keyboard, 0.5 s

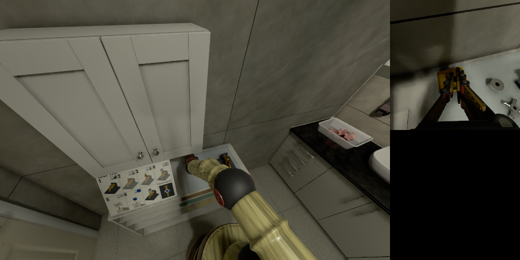R -28 873 582, -5 69 72, 100 0 7, 4. Camera 962, 0 70 71, 100 0 0

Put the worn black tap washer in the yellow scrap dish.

> d1 f19 s1 x4
